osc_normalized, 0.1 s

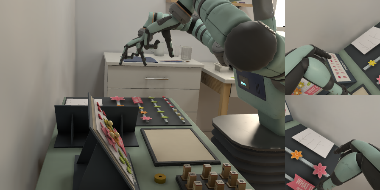R 498 -267 959, 0 34 -94, 100 1 0, 61, tips 13 -11 103, 13 89 104, 5 37 62. L 484 80 1044, 0 -22 -98, -100 -1 0, 61, tips 13 11 103, 13 -89 104, 5 -37 62. Base. Camera 658 920 1152, -17 -95 -26, -99 16 5

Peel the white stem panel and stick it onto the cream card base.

[0.000, -0.002, -0.001, 0.000, 0.000, 0.000, -0.51, 0.000, 0.000, 0.000, 0.000, 0.000, 0.000, 0.000, 0.000, 0.000, 0.012, -0.153, -0.004, -0.037, 0.005, 0.000, -0.50, 0.000, 0.000, 0.000, 0.000, 0.000, 0.000, 0.000, 0.000, 0.000, 0.000, 0.000, 0.000]
